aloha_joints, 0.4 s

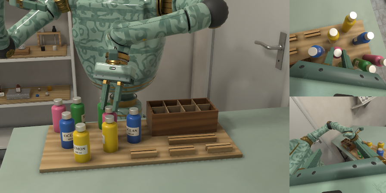R joints 54 30 -12 119 -97 91 -38, 413 -85 1226, -2 98 -18, 98 -2 -19, 110. L joints 101 38 -103 103 -141 79 50, 580 161 964, 49 -2 -87, -4 -100 0, 24. Torso joints 316. Base. Camera 1441 506 1370, -89 -25 -38, -27 96 1
[1.765, 0.655, -1.804, 1.806, -2.467, 1.384, 0.868, 0.22, 0.939, 0.526, -0.203, 2.073, -1.700, 1.595, -0.665, 1.00, 0.316, 0.000, 0.000, 0.000]

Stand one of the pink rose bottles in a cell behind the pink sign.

[1.799, 0.658, -1.792, 1.816, -2.440, 1.414, 0.845, 0.18, 0.939, 0.526, -0.202, 2.075, -1.700, 1.594, -0.664, 1.00, 0.316, 0.000, 0.000, 0.000]
